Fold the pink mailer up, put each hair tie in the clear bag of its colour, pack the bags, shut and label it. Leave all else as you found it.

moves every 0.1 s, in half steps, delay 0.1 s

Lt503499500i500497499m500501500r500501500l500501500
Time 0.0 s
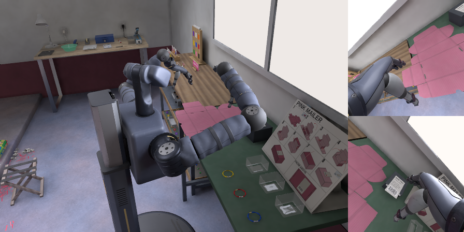C528 R574651550500600500592500539096t515488623i521606624m504606625r487607622l472604602e566625463 L504656632500600500408500461096t515512623i521394624m504394625r487393622l472396602e420657626

Lt500486502i502491496m500515501r500510501l500511505
Lt498476502i502493497m500518501r499518503l497515507
Lt498459502i503493497m499515502r497519502l496516506
Lt500459497i502493496m499518498r497518501l497517504
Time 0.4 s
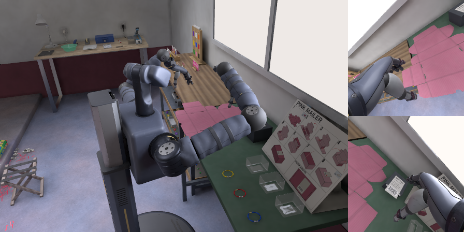C528 R574651550500600500592500539096t515488623i521606624m504606625r487607622l472604602e566625463 L504655632500600500408500461074t514489626i523389622m504410627r486409624l469410609e420657626

Lt504458489i501493496m500518497r499518499l498517503
Lt507460482i501493496m501517496r501518498l501516501
Lt508464477i501493496m501516495r502517497l503515500
Lt508470474i501493496m501516494r502517495l505515499
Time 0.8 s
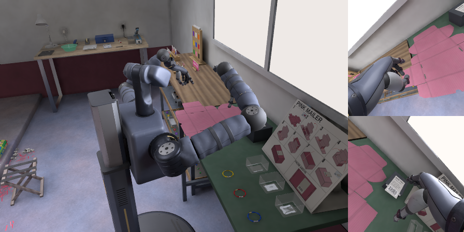C528 R574651550500600500592500539096t515488623i521606624m504606625r487607622l472604602e566625463 L504655632500600500408500461015t521437610i524383619m504431623r486431622l469431611e420657626

Lt506479477i500493496m501515493r502516494l505514497
Li500493496m501514492r502515493l505514496
Li500493495m500514490r502515492l505513495
Li501493495m500513490r502514491l505513494
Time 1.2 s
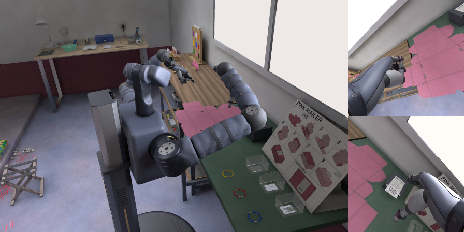C528 R574651550500600500592500539096t515488623i521606624m504606625r487607622l472604602e566625463 L504655632500600500408500461000t527416588i525376615m506450613r488451614l476448607e420657626

Rt504500500i500503499m500503500r500503499l499502499 Lt504500500i501493495m500512489r502513490l505512493
Rt521512500i502509496m500517495r498517493l497506496 Lm500510488r502512489l504512493
Rt521522502i502507497m500518495r497517493l495505497 Lt505500499i501494495m500509488r502511489l506511492
Rt516539501i503507496m501518493r497517491l495505497 Lt505501499i501494495m500508488r501510488l508510491
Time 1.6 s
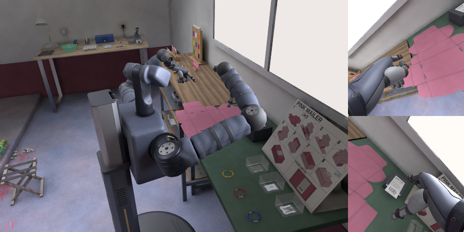C528 R574651550500600500592500539096t534503625i523611622m504622621r485622615l468609600e566625463 L504655632500600501408500461000t532416587i526369610m505466596r491469599l479466597e420657626

Rt508539498i502507496m501517491r497516489l496505496 Lt505501499i500494495m500507488r501509487l508504493
Rt506537495i501507496m500517490r498515489l498505496 Lt498501501i500494494m500505488r501507488l506503494
Rt506524494i501507496m500513492r498514488l498505496 Lt494500501i500494494m500503490r501504490l504503494
Rt507513495i501507496m500508495r499510491l498505496 Li501494494m500500493r500502492l504501495
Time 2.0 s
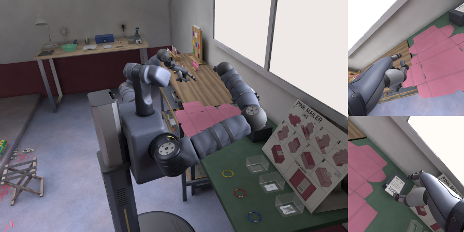C528 R574651550500600500592500539068t542544620i524614621m504641611r483640602l465614596e566625463 L504655632500600501408500461000t531417587i526364605m505472582r492476585l482471589e420657626

Rt507505497i501507496m500506497l498505496 Lt495500500m500499494r500501493l504501495
Rt506502498i500507496m500505497r500503497l499504495 Lt497500500i501495494m500498495r499500494l503500496
Rt509502496i500507496m500505497l499504495 Li501495494m500498495r499499494l503500495
Rt521503490i500507496m500505496l498505495 Li500496494m500498495r499499495l503500495
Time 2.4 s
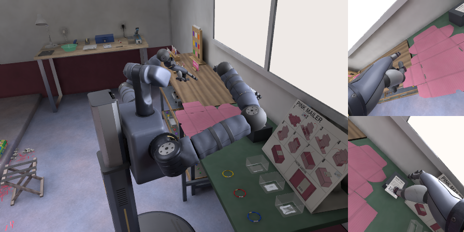C528 R574651550500600500592500539070t550547618i524618619m504647607r482645598l464616593e566625463 L504655632500600501408500461000t527417587i527359600m505470576r492476579l483472584e420657626

Rt525504487i501507496m500505496 Lm500497495r500498495l503500495
Rt524505484i501507495m500504496l498505495 Lm500497496r500498495l502500495
R500496500t518505485i501507495l499504495 L500496500i501497496m500497496r500498495l502500495
R500488500t510503490i501507495l499504495e500488500 L500488500m500497496r499498495l502500495e500488500
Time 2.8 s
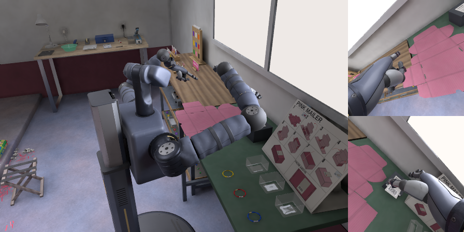C528 R574651550500600500592500539070t579553600i525625615m504653603r482645597l462621588e566625463 L505655632500600500408500461000t527417587i526357598m505466570r492474572l482473579e419656626

R499476498t504502495l499504495e500476500 L500476500m500497496r499498496l502500495e502478499
R499466498i500506495e500466500 L499466498i500498497m500496497r499497496l502500495e500468500
R500456500t500501500i500506495l499501498e498460501 L499456498m500496497r499497496l502499495e497452499
R500452500t501500500i500506495e498456501 L500452500r499497496l502499495e495446499
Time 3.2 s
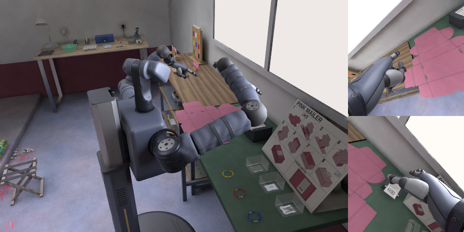C528 R574643550500600500592500539072t583555595i525632609m504653602r482645597l461625583e566618463 L504648632500600501408500461000t527417587i527356597m505461565r491470566l482473573e419649626

R499454498i501506495l500499501e500456500 L500454500r499497496l501499496e497450499
R500456500t501500499i501506494l501499502e500456500 L500456500r499497497l501499496e500454500
R500458500i501505494e500458500 L502456499r499496497l501499496e500458500
R500458500i501505494e500458500 L500458500r500496497l501498496e500460500
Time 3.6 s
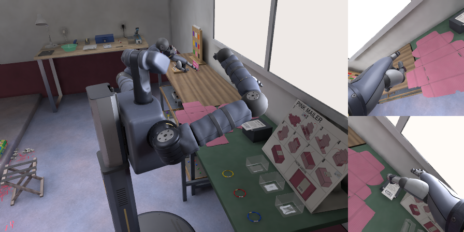C528 R574633550500600500592500539076t585555595i526639602m504653602r482645597l462624584e565608463 L505638632500600501408500461000t527417587i527357597m505460564r490466561l482472568e419638626

R500458500i500504495l499500500e500458500 L500458500r500496497l501498496e500460500
R500458500l499501499e500458500 L500458500l500498496e500460500
R499458498t501501499e500458500 L500458500l500498496e500458500
R499458498e500458500 L499460498l500498496e500460500
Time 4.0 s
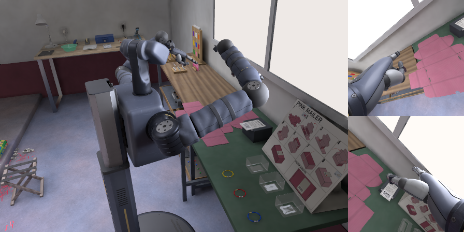C528 R574624550500600500592500539077t585555594i526643597m504653602r482645597l461624584e565599463 L504629632500600500408500461000t527417587i527357597m505460564r491462558l482469563e418629626

R500460500t501501498e500460500 L499460498l500498496e500462500
R500462500e500462500 L500460500l500498497e503462501
R500464500t501500499e500462500 L500462500l500498497e503464501
R502460499e500460500 L500462500l499497497e500460500
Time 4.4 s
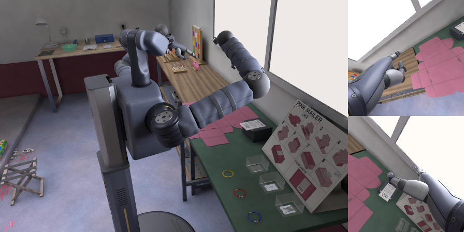C528 R574616550500600500592500539076t586557592i526643597m504653602r482645597l461624584e565590463 L504620632500600500408500461000t527417587i527357597m505460564r491462558l481467559e419620626

R502460499e500460500 L500460500e500460500
R499460498t499500500e500462500 L500460500l499497497e500460500
R499466498t499501500e502466499 L500466500l499497498e503470501
R500476500e503470498 L500476500l500498498e508486502
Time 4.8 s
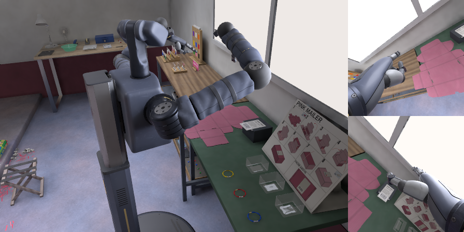C528 R574607550500600500592500539076t586557592i526643597m504653602r482645597l461624584e565582463 L504612632500600501408500461000t527417587i527357597m505460564r491462558l479463555e419612626

R500490500t499501500 L502490499
L502498499
hold
Rt499501500
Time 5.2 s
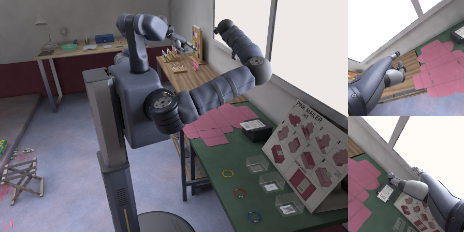C528 R574606550500600500592500539075t585557592i526643597m504653602r482645597l461624584e566580463 L505610632500600500408500461000t527417587i527357597m505460564r491462558l479462554e420612626

L499498498
R500498500
B500500498
B500500492
B500500483
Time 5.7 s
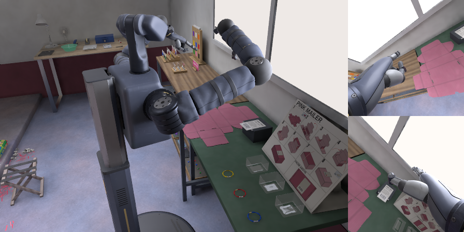C528 R574606549500600500592500539075t584558592i526643597m504653602r482645597l461624584e566580462 L505610632500600500408500461000t527417587i527357597m505460564r491462558l479462554e421612626

B500500475
R502500496 L502498496 B500500468
B500500461
R501498497 B500500454
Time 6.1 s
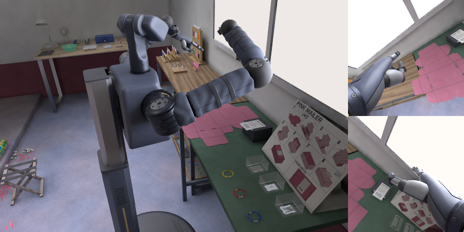C528 R579606539500600500595500531075t584558592i526643597m504653602r482645597l461624584e563580452 L517610627500600500405500469000t527417587i527357597m505460564r491462558l479462554e434611628

L502500499 B500500448
B500500443
R501500497 B500500437
B500500432
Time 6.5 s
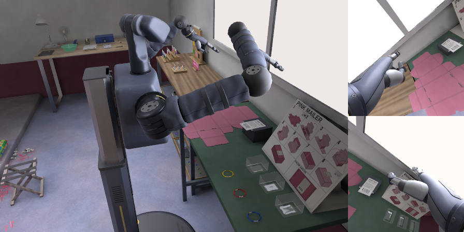C528 R585606518500600500599500515075t584558592i526643597m504653602r482645597l461624584e554580433 L539610615500600500401500485000t527417587i527356597m505460564r491462558l479462554e458611629

L501498497 B500500428
B500500425
R499500498 B500500422
B500500420
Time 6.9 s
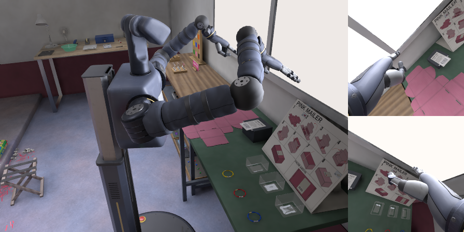C528 R588606487500600500600500493075t584558592i526643597m504653602r482645597l461624584e539580411 L564610592500600500400500507000t527417587i527356597m505460564r491462558l479462554e489610625

B500500418
B500500417
L499500498 B500500417
B500500417
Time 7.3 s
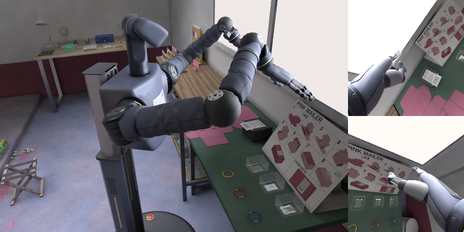C528 R582606449500600500594500466075t584558592i526643597m504653602r482645597l461624584e517580391 L589610556500600500406500535000t527417587i527356597m505460564r491462558l479462554e522610611

B500500419
B500500421
B500500424
B500500428
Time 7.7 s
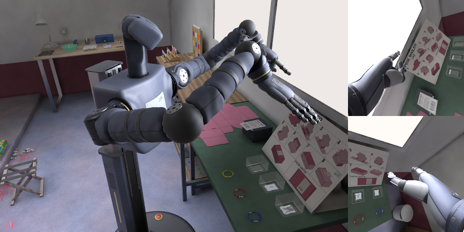C528 R571606422500600500584500446075t584558592i526643597m504653602r482645597l461624584e491580379 L600610526500600500416500554000t527417587i527356597m505460564r491462558l479462554e549610590

B500500432
B500500437
L499498503 B500500442
B500500448
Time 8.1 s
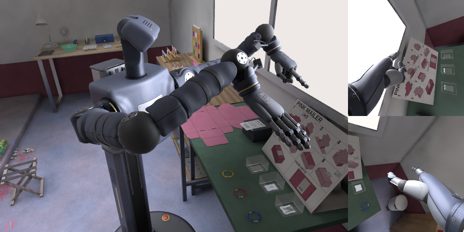C528 R555606399500600500572500430075t584558592i526643597m504653602r482645597l461624584e469580373 L604610495500600500428500570000t527417587i527356597m505460564r491462558l479462554e567610570

B500500454
B500500461
R501498502 B500500468
L499500503 B500500476
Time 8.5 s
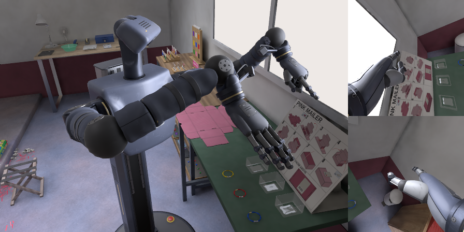C528 R542606386500600500562500421075t584558592i526643597m504653602r482645597l461624584e455580372 L604610475500600500438500579000t527417587i527356597m505460564r491462558l479462554e576610555

B500500483
R502500503 L500500504 B500500491
B498500497
B492500500
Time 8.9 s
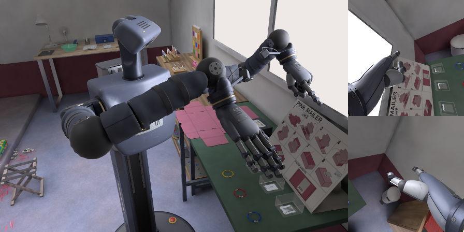C528 R537606383500600500558500419075t584558592i526643597m504653602r482645597l461624584e451580372 L603610468500600500442500582000t527417587i527356597m505460564r491462558l479462554e578612550

B484500501
B474500501
B465500500
B457500500
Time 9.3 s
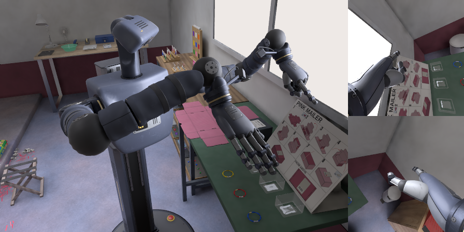C528 R533606389500600500558500419075t584558592i526643597m504653602r482645597l461624584e445580381 L598611475500600500442500581000t527417587i527356597m505460564r491462558l479462554e572612559

B450500500
B444500499
B439500499
B435500499
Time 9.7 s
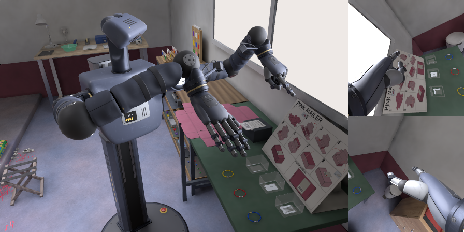C528 R520606408500600500558500419075t584558592i526643597m504653602r482645597l461624584e431580400 L585610494500600500442500581000t527417587i527356597m505460564r491462558l479462554e558612578

B432500500
B431500499
B432500499
B433500499
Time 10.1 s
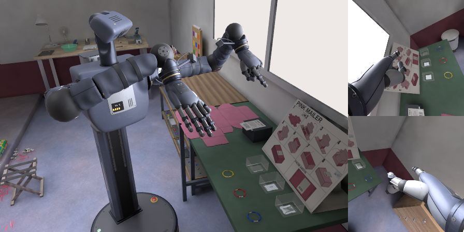C528 R502606432500600500558500419075t584558592i526643597m504653602r482645597l461624584e413580425 L567610518500600500442500582000t527417587i527356596m505460564r491462558l479462554e541612602

L501500497 B436500500
B440500500
B445500500
B451500500
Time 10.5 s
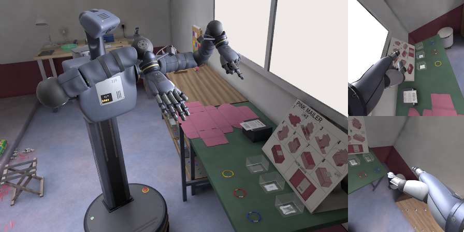C528 R485606455500600500558500419075t584558592i526643597m504653602r482645597l461624584e398580446 L551610540501600500442500582000t527417587i527356596m505460564r491462558l479462554e525611624

B458500499
L502502496 B466500499
B475500500
B484500500
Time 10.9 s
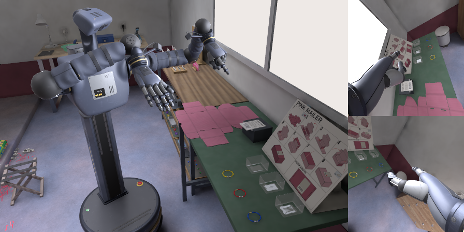C528 R475605469500600500558500418075t584558592i526643597m504653602r482645597l461624584e388580459 L541610554501600500442501582000t527417587i527356596m505460564r491462558l479462554e516612636

hold
B499500504
B500500511
B500500520
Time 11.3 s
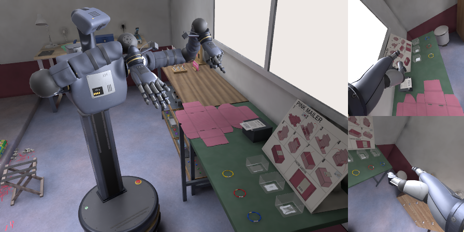C528 R475606471500600500558500419075t584558592i526643597m504653602r482645597l461624584e389580461 L540610557500600500442500581000t527417587i527356596m505460564r491462558l479462554e515612639

L499498505 B500500529
B500500537
R502500503 B500500544
L501500502 B500500550
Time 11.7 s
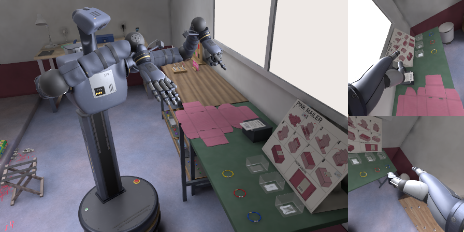C528 R484606480500600500566500425075t584558592i526643597m504653602r482645597l461624584e401580461 L541610572500600500434500576000t527417587i527355596m505460564r491462558l479462554e507612652

B500500557
B500500563
R499498503 B500500568
B500500572
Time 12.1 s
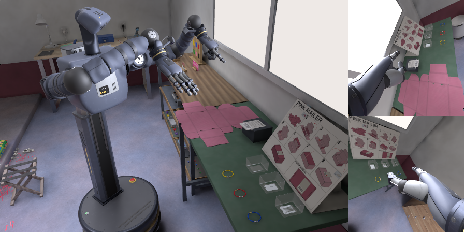C528 R500606499500600500578500438075t584558592i526643597m504653602r482645597l461624584e423580466 L540610599500600500422500563000t527417587i527355596m505460564r491462558l479462554e491612673

L498500501 B500500576
B500500579
R498500501 L498500501 B500500580
B500500582
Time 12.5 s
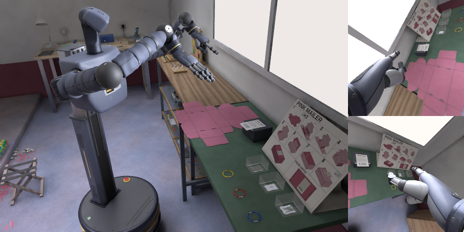C528 R516606527500600500591500458075t584558592i526643597m504653602r482645597l461624584e448580477 L530610634500600500410500543000t527417587i527355596m505460564r491462558l479462554e466613695

Li500499499 B500500582
B500500582
B500500580
B500500578
